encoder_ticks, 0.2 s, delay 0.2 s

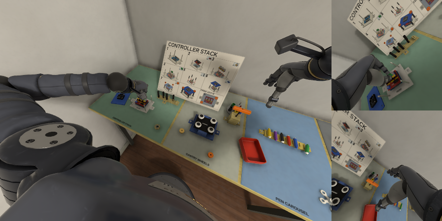R joints 84 42 -58 115 -118 103 -118, 523 -158 1093, 0 0 -100, 100 0 0, 96, tips 15 -12 123, 21 106 124, 4 106 125, -13 107 122, -28 104 102. L joints 55 87 -68 134 42 -60 54, 441 344 907, 7 13 -99, -100 6 -6, 0, tips 16 -41 125, 16 -56 126, 6 -45 64, -10 -42 57, -22 -41 53. Torso joints 658. Head 27 53. Camera 115 34 1361, 53 27 -80, 45 -89 0
3006,2523,1390,3361,708,3219,700,96,15,-12,123,21,106,124,4,106,125,-13,107,122,-28,104,102,2672,3035,1274,3573,2528,1360,2665,0,16,-41,125,16,-56,126,6,-45,64,-10,-42,57,-22,-41,53,658,2355,2655

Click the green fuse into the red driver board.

3006,2523,1390,3361,708,3220,700,96,15,-12,123,21,106,124,4,106,125,-13,107,122,-28,104,102,2642,3034,1254,3571,2473,1353,2726,0,16,-49,122,17,-48,123,6,-44,65,-10,-41,58,-21,-41,53,658,2354,2655
